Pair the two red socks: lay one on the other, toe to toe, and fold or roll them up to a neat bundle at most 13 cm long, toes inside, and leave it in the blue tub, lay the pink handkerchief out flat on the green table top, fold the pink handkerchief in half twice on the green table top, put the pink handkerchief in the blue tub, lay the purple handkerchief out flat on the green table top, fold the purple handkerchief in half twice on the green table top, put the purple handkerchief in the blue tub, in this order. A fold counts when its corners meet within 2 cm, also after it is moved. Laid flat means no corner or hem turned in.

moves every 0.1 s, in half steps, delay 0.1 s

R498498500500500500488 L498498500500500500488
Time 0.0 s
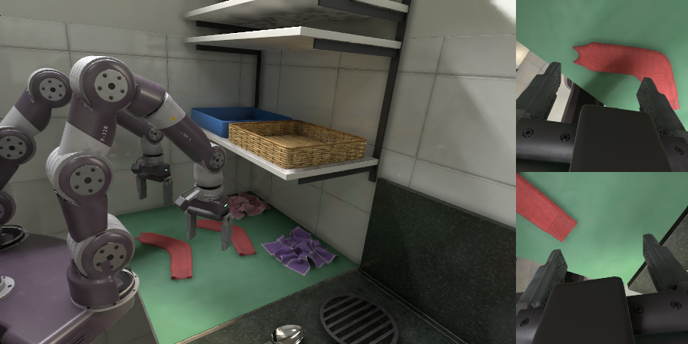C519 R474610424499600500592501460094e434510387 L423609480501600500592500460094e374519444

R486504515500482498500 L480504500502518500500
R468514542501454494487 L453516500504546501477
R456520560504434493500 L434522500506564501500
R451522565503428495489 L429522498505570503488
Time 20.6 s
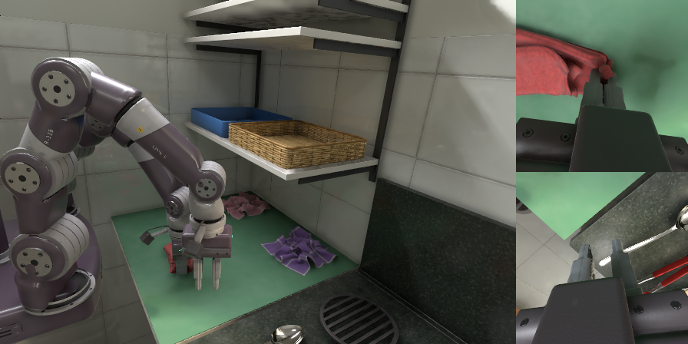C519 R481610383500600500600500507024e425511379 L455640433497599512528513405006e411534441

L495502505
L495490505
L497478505
hold
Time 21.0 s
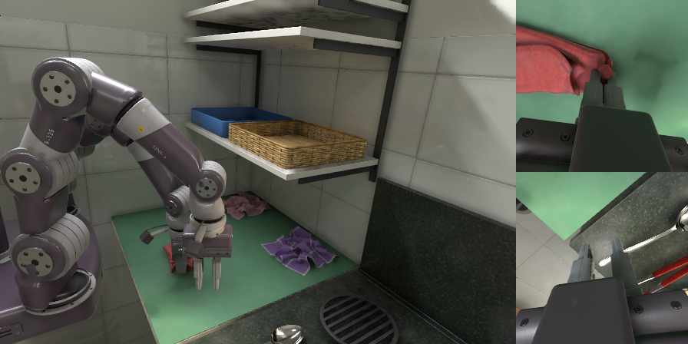C519 R481610383500600500600500507024e425511379 L455638434497599513528513405006e410533441

L498490500
L498496500
hold
L497496503498500500500
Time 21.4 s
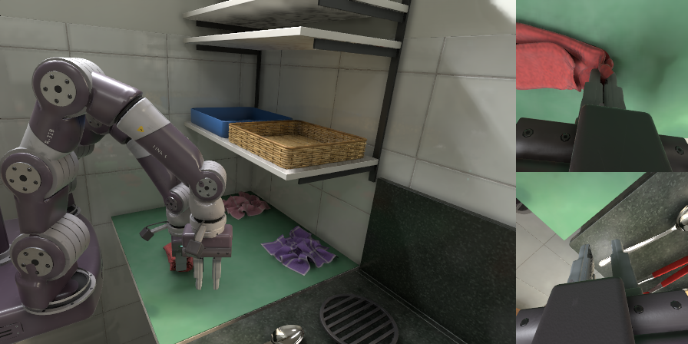C519 R481610383500600500600500507024e425511380 L455637434496599513528514405006e409533441

L493474515484500497500
L490452526471500492500
L485444538467500491500
L484448546469500491500
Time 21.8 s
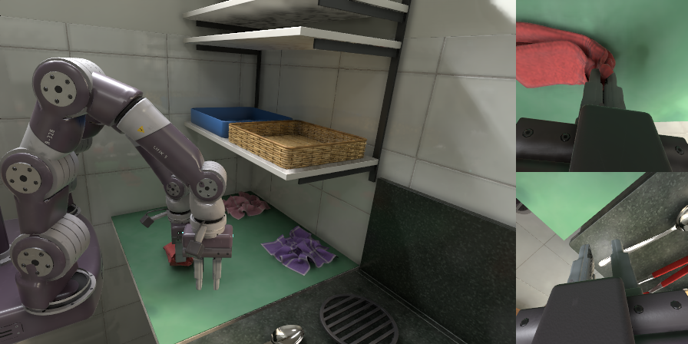C519 R481610383500600500600500507024e425511380 L454630439501600497528496404006e403525449

L482458551471500492500
L482468553471500492490
L482484553473500494500
L482498553475500494500
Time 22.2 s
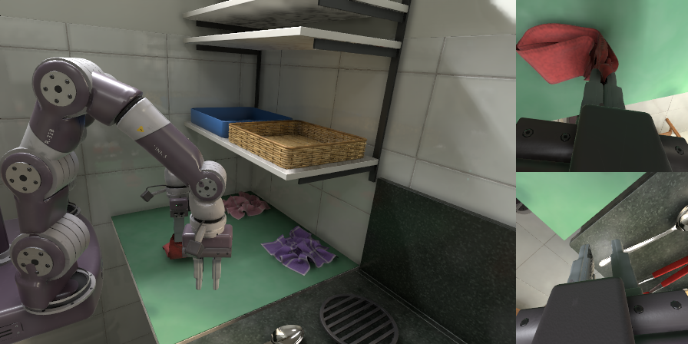C519 R481610383500600500600500507024e425511379 L450623450507597476527475407005e396520461

L482512553475500492500
L482522551475500492500
L484526544477500493500
L488528534481500494500
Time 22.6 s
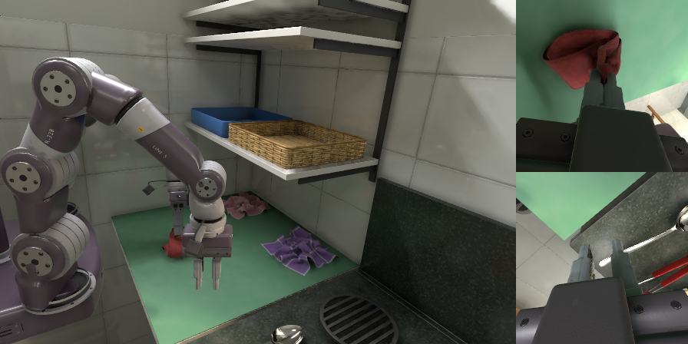C519 R481610383500600500600500507024e425511379 L447627460512590458526457414005e397523471

L490528526483500494500
L491526523485500495517
L492512519491500496500
L490498516496500499522
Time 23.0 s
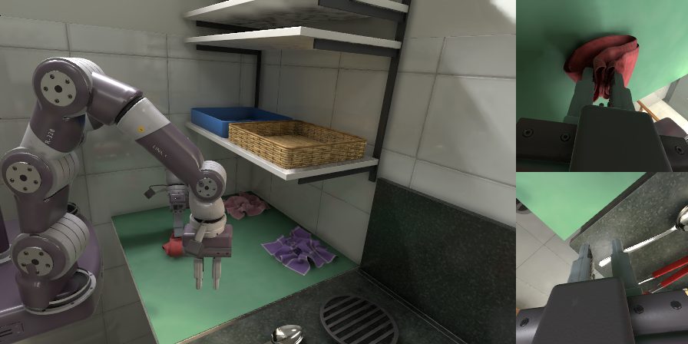C519 R481610383500600500600500507024e425511379 L446632466515585449524447419022e400528479

L492490517
L494486517504500501505
L495472513512500503500
L496460509520504504507
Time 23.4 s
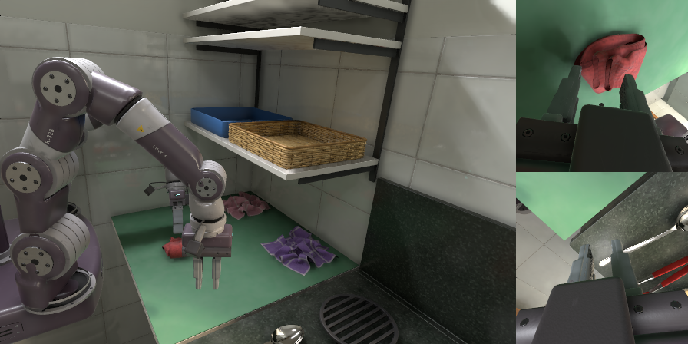C519 R481610383500600500600500507024e425511379 L445629469515586452525450417049e397525478

L497466505522520495500
L498478502516536483508
L500490500510552474500
L500496498505562468507
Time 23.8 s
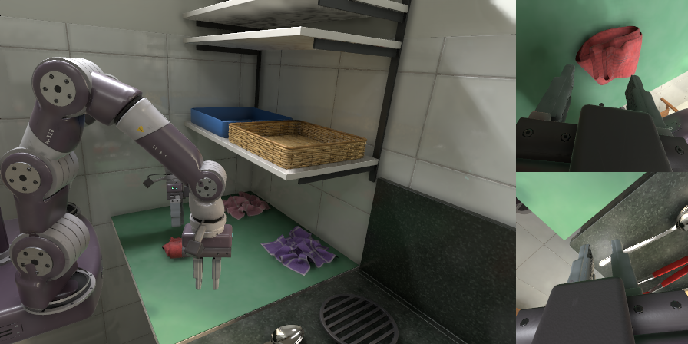C519 R481610383500600500600500507024e425511379 L444624470514590459499459409064e393522475

L501496496504566464500
L499498496504566464508e501500506
L499498496506566464500
L499500496504566464508
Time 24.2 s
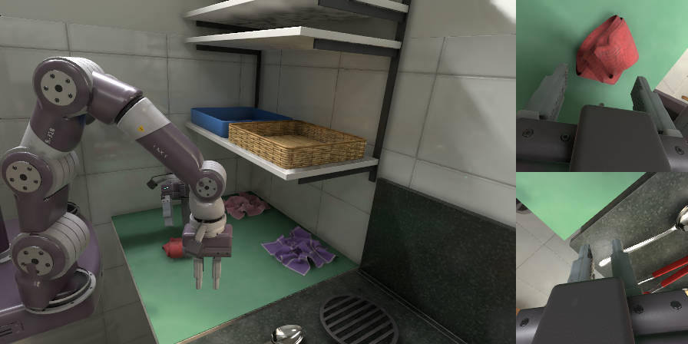C519 R481610383500600500600500507024e426511379 L445623469516588455447470421079e393522476

L499500496504566464500
L497500495504566464507
L497500495504564464500
L497498495505560466500
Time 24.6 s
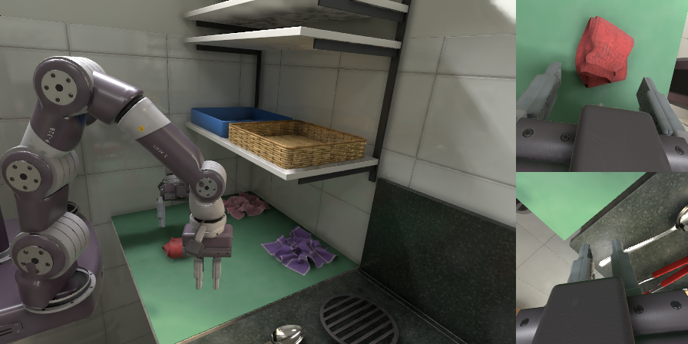C519 R481610383500600500600500507024e426511379 L445624468516585450411491456094e394524477

L498498498503538478500
L498498500502516492500
hold
hold
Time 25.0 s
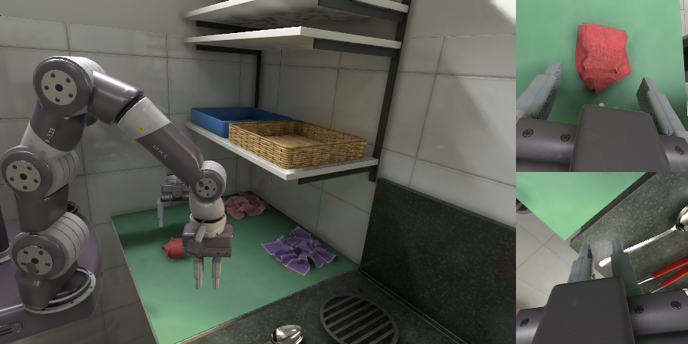C519 R481610383500600500600500507024e426511379 L445624468515585449404500472094e394524477

hold
hold
hold
L497500497
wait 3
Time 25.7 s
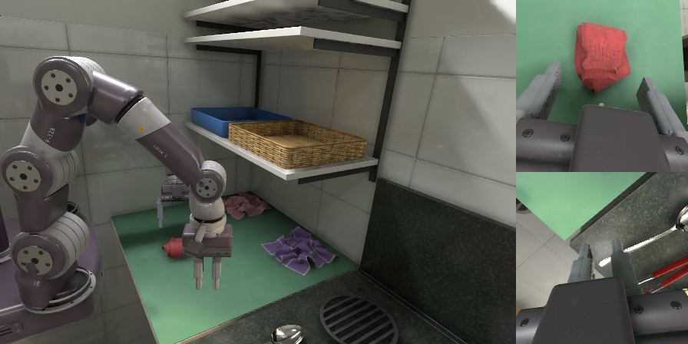C519 R481610383500600500600500507024e426511379 L445624467515585449404500472094e394524477

L502512480
L506528462
L508534457
L507534461
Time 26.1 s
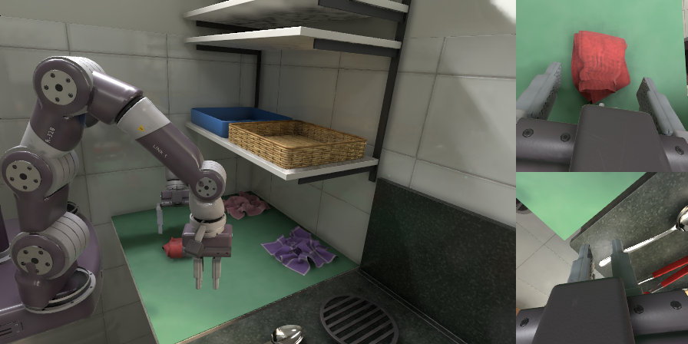C519 R481610383500600500600500507024e426511379 L446629461515585449404500472094e397526475

Re500502500 L505534470e528514494
L502532482
L500532490
L500530492
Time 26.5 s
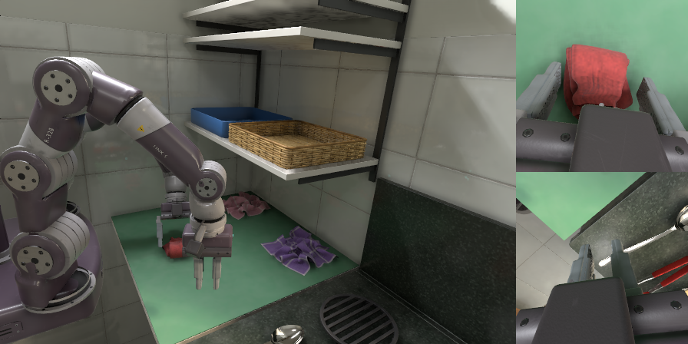C519 R481610383500600500600500507024e426511379 L447636457515585449404500472094e403530474

L499520494
hold
hold
L498496500500500500460
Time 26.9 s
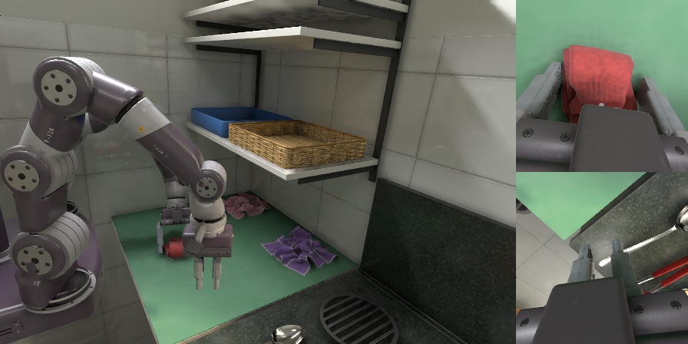C519 R481610383500600500600500507024e426511379 L448639456515585449404500472094e404532474

L498498500500500500460
L498498502500500500460
L498498502500500500490
L498498500500500500490
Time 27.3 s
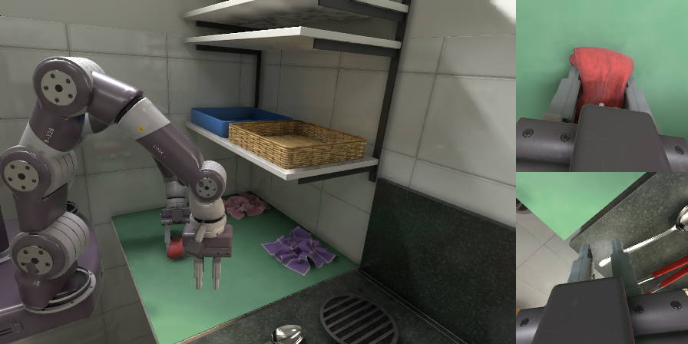C519 R481610383500600500600500507024e426511379 L448639456515585449404500472043e404532474

L498500500500500500490
L498498500500500498490
L498498500500500498490
L498500500500500500490
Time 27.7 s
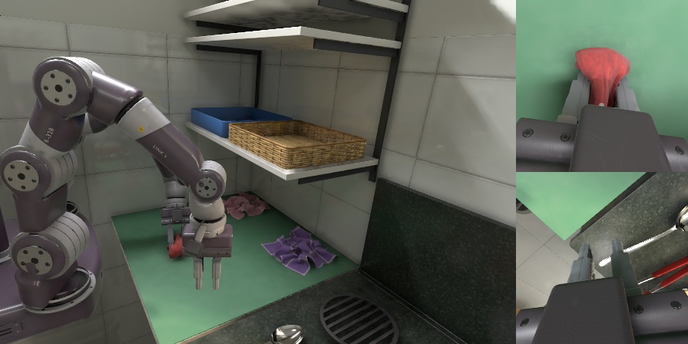C519 R481610383500600500600500507024e426511379 L448639456515585449404500472025e404532474

L498500500500500500490
L498500500500500500490
L498500500500500500491
L498500500500500500492
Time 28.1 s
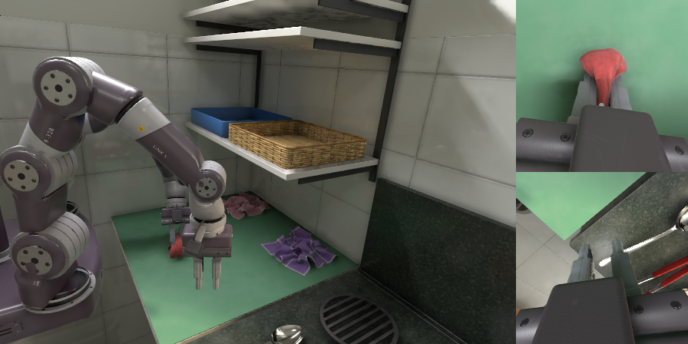C519 R481610383500600500600500507024e426511379 L448639456515585449404500472015e404532474

L498500500500500500493
L498496500500500500493
L498472500500498500493
L498446500
L498432500
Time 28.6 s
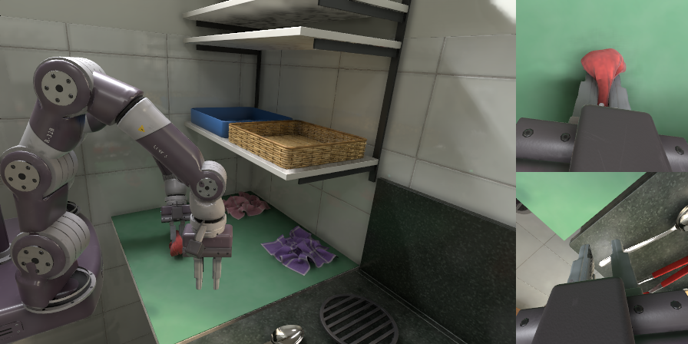C519 R481610383500600500600500507024e426511379 L448633456516585450404500471015e401528473

L498434500
L498458500
hold
hold
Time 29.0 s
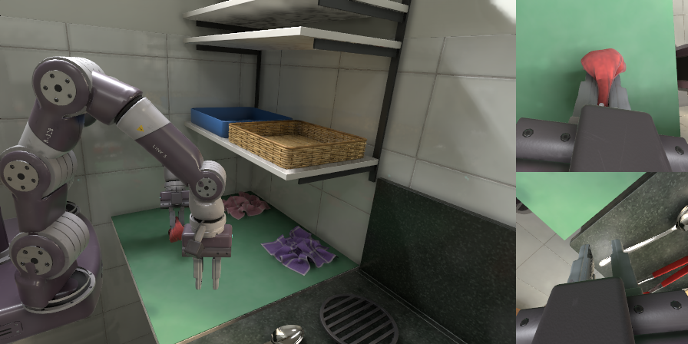C519 R481610383500600500600500507024e426511379 L448624456515585449404500471015e396523471

hold
L498498502
L497492505500496500500
L492460525500470498500
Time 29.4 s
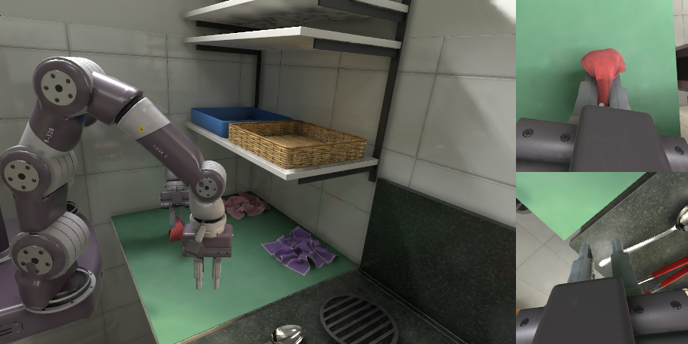C519 R481610383500600500600500507024e426511379 L448624456516585449404500470015e396523472

L488424546498440498500
L483406558498426500500
L482404562498422500500
L484404564500420500500
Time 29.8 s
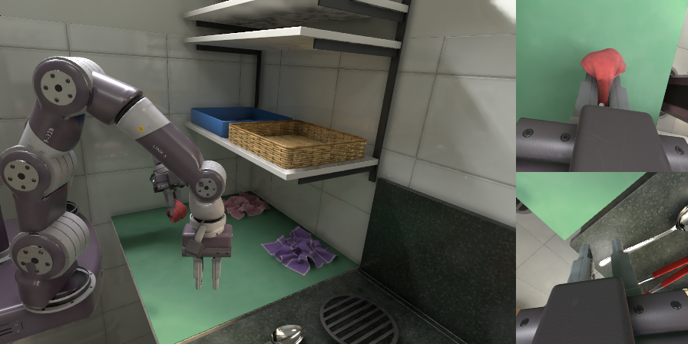C519 R481610383500600500600500507024e426511379 L445606467539584462429501429014e375513468

L483404566500422500500
L481404566500422500500
L481404566498424498500
L479402565499432494500
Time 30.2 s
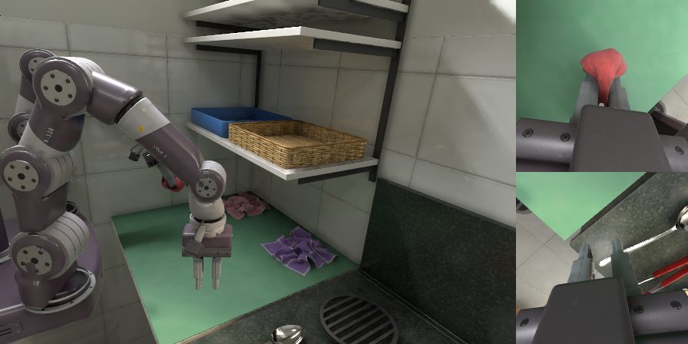C519 R481610383500600500600500507024e426511379 L441586481555583488478500403014e356508458

L478402563502442490500
L478400563505454487500
L478400561505460485500
L478398561505464485500
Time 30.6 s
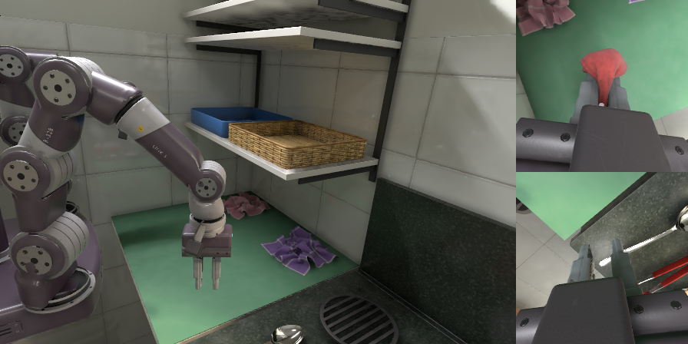C519 R481610383500600500600500507024e426511379 L436566493563577509513502401013e344508450

L476398560506464483500
L476398560506464483500
L474398560506464483500
L476398560508464483500
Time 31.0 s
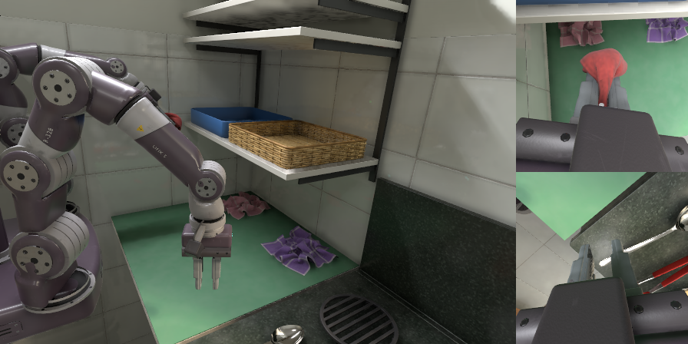C519 R481610383500600500600500507024e426511379 L431544506567569528537502407013e340509445

L478400561508464483500
L492410564506468483500
L510424566505474485500
L535448571507484489500
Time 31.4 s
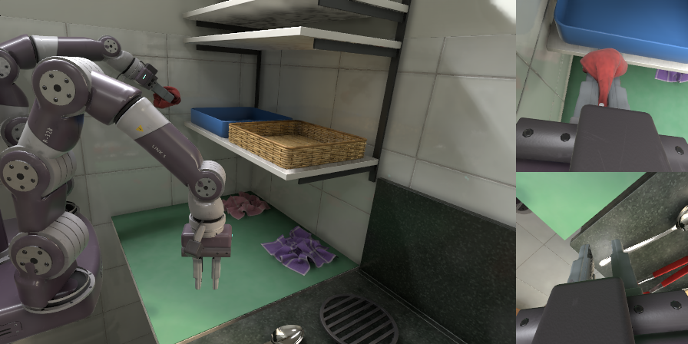C519 R481610383500600500600500507024e426511379 L429526518566560545556500417013e343508447

L559468575506492491500
L576484574
L580494571503500497500
L578510562500500500500
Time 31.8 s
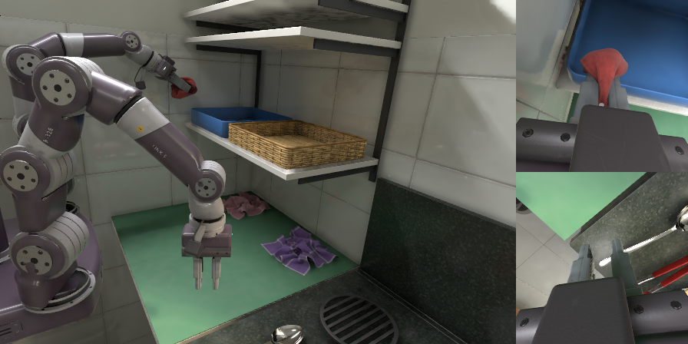C519 R481610383500600500600500507024e426511379 L444521533567557548558500419013e357506460

L572522553498500502500
L564534545497498505500
L553542536497498505500
L538548525497500505500
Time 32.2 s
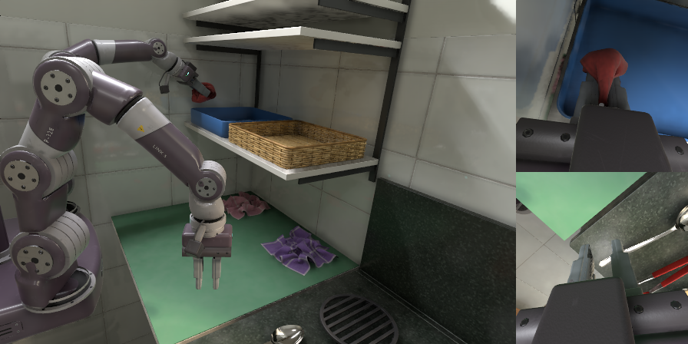C519 R481610383500600500600500507024e426511379 L458528543564561547559500419013e370509472

L523552515497500503500
L514556511497500503500
L510556508497500503500
L510556508497498505500
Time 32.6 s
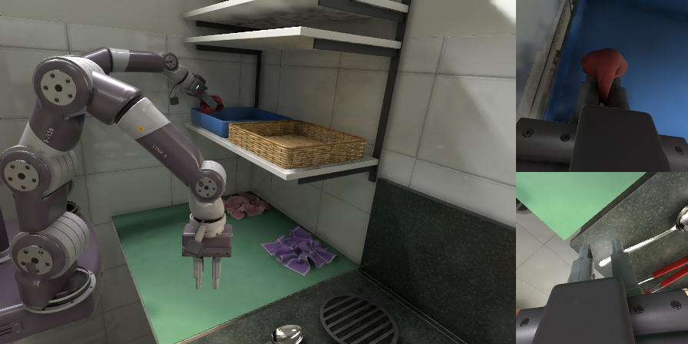C519 R481610383500600500600500507024e426511379 L462540546563563545558500419013e374511475

L511554507497498505540
L505534505498500502540
L500512502498500500540
L496498499500500500530
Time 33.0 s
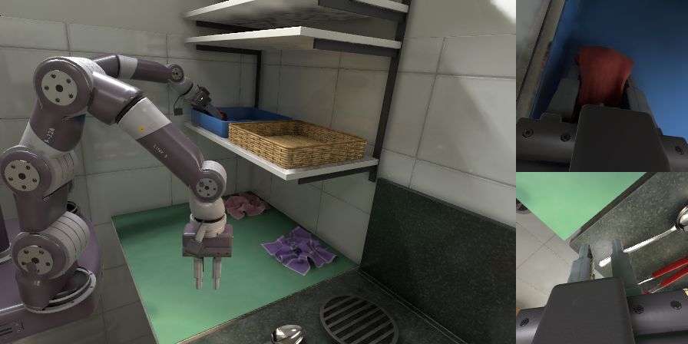C519 R481610383500600500600500507024e426511379 L464548547561566544558500419060e376512477

L497496497
hold
L496494499
L491474496503500497500
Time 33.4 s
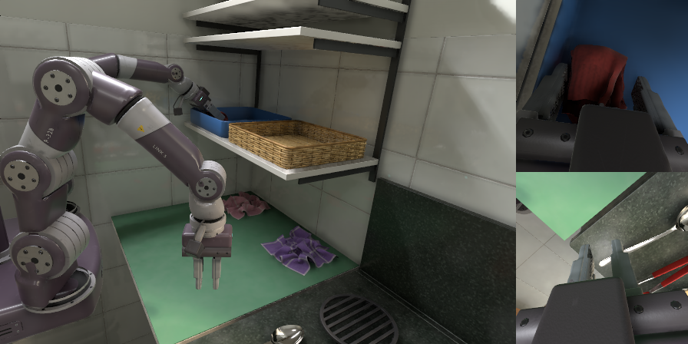C519 R481610383500600500600500507024e426511379 L464547547561566544558500419080e376512477

L486450491503500495500
L479440485503498495500
L475440484503498495500
L464442478503500497500
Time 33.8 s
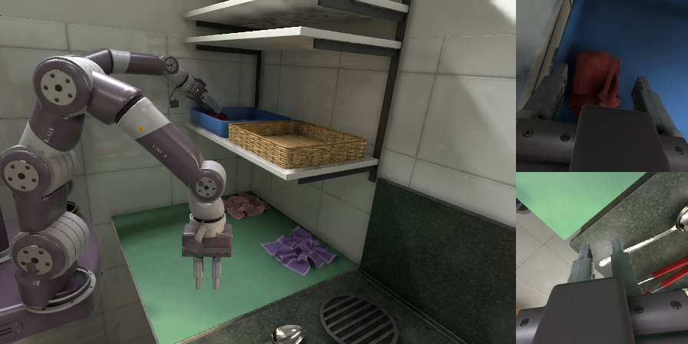C519 R481610383500600500600500507024e426511379 L460536545563562546559500419080e372510473

L450446468500502498496
L441448460500500500500
L443452461
L462468475
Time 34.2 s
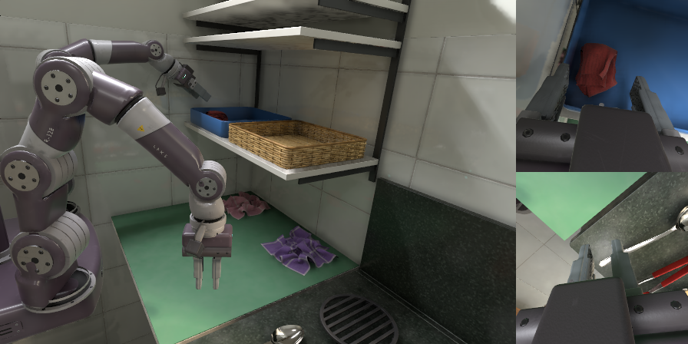C519 R481610383500600500600500507024e426511379 L449526537564561547559500419076e363507466

hold
L498500500
hold
L493500494500500500493
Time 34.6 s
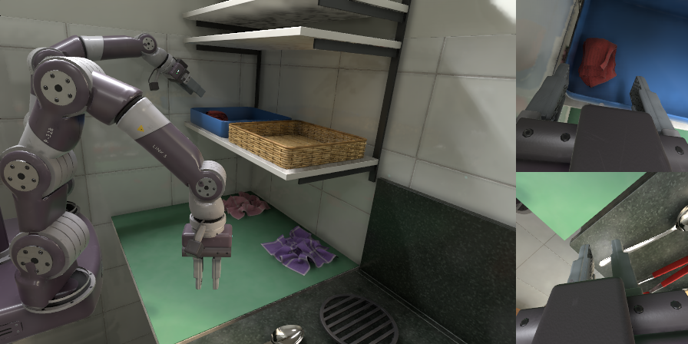C519 R481610383500600500600500507024e426511379 L448524536564562546559500419076e362507465

L464498469
L431500442500500500493
R495498503 L418504428
R493498513502502498503 L423512432500500502497
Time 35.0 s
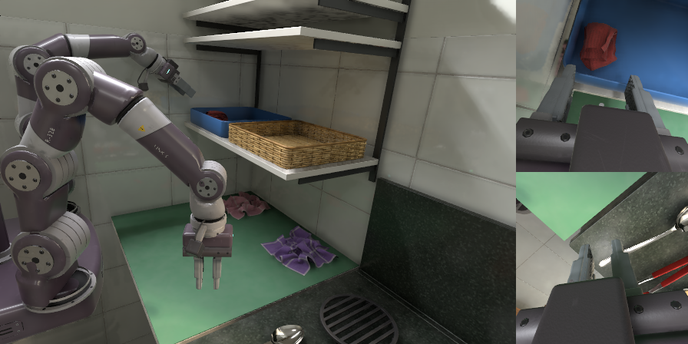C519 R481610384500600500600500507024e426511380 L436525526564561547559500419062e351506454

R491498539506506499500 L441536450495498505500
R488498565511512498505 L460560469492496510500
R484498589513518497500 L478584487489496514500
R480498606517522496504 L490600500486494515497
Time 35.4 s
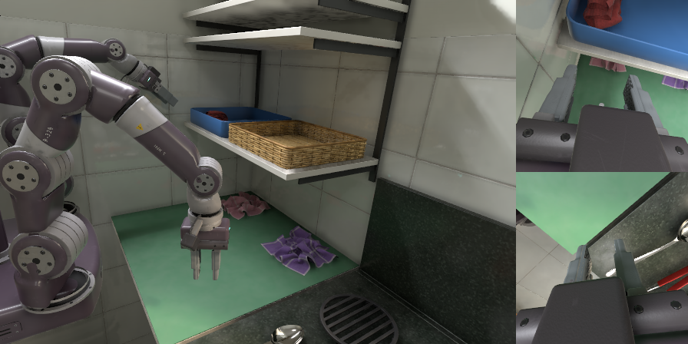C519 R478610395502600505600498499030e423510382 L427537519559566545561500421059e343508447

R478498616519524496500 L495608505484494515500
R478496616519524496504 L497608503486494515500
R478494616519524496500 L495606503486494515500
R478496616519524496504 L496606501486494515497
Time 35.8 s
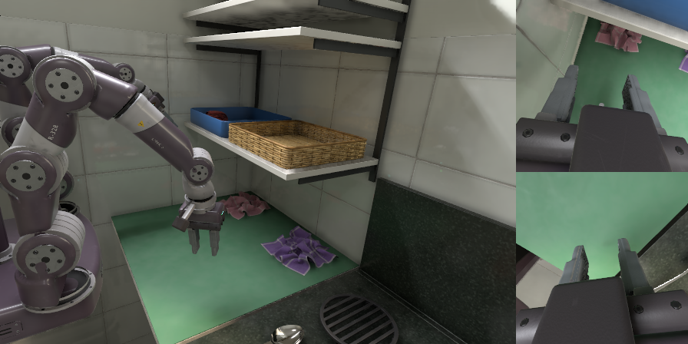C519 R473609419507598516598497481038e421510385 L427560520549577540565498424056e348507451

R478496618519524496500e499504512 L495606503486492515500e539490535
R478496618521524497504e498502526 L498606502488492516500e524492522
R478494616521522497500e502502517 L498606502488494516500e550496544
R479496614521522497504e504506536 L499606504486494515497e533498528
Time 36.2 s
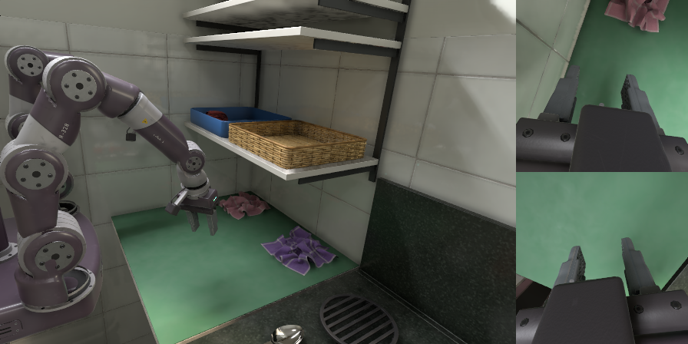C519 R469609443513595527593497464046e421512391 L426583521538585535569499427053e356507459

R485500613519524496500e503502521 L505598507486494515500e564504555
R493508613519522496500e515516554 L513590513487494513500e541502536
R506512610517514496500e513508536 L530578521494496507500e571516559
R515524606513504495500e531530571 L543570530500498500500e544510534
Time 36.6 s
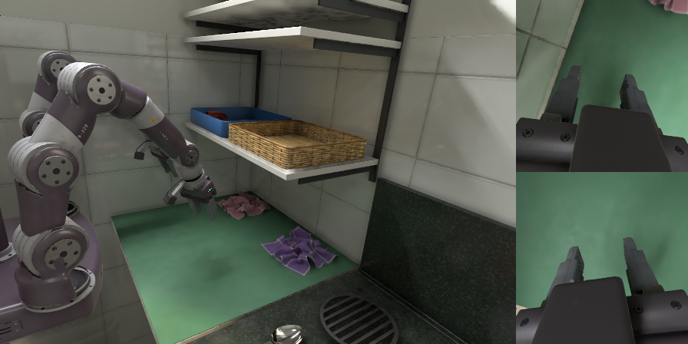C519 R467611466521591535587500450050e424515402 L430603524529591530572500430050e370510471

R528528605511500494500e521518546 L556558535503500497500e570524554
R535536602509500496500e540548577 L563550541505500495500e542514532
R539536601509500496500e525530546 L566546543505500495500e567536550
R539540599510500494500e537562572 L568546544505500495500
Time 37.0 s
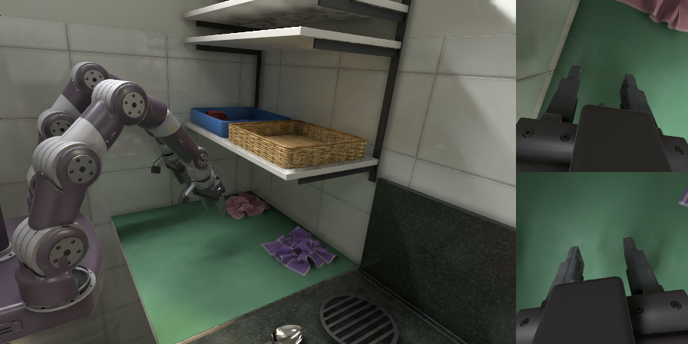C519 R474618488523588540587500450050e432524418 L442615532531590532572500431050e384517482

R539536601511500494500e534566567 L570544544505500495500
R539538599511500494500e532574567 L568544544506500493500
R540536597511500494500e529578564 L568542544506500493500
R537532590510500494500e526578559 L563538541506500493500
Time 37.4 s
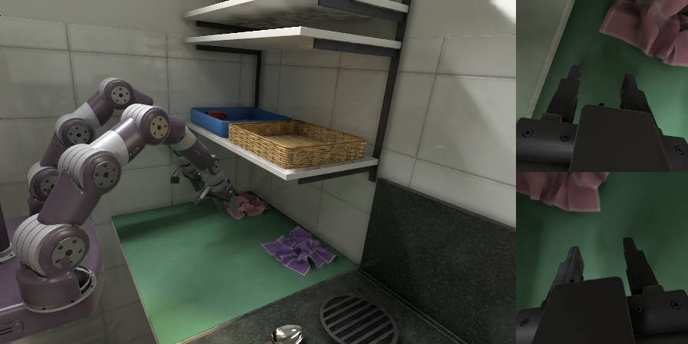C519 R482626509526585546587500450050e438539432 L457625542533588534572500431050e397528491

R522520556e516552536 L539522525
R508506520 L514504509
hold
hold
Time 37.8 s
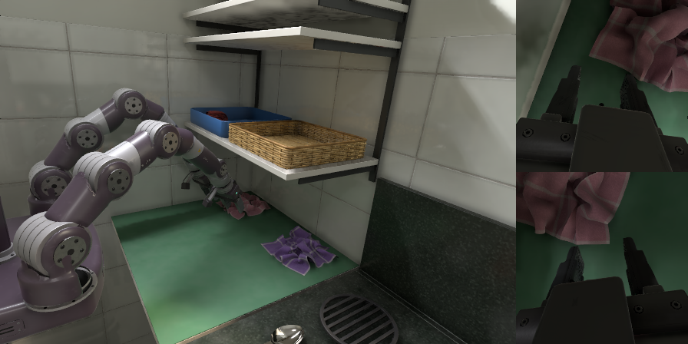C519 R485629517528583548587500450050e440546437 L462629545535587535572499431050e401532493

hold
L502498500502500500500
R502498500
R500496498
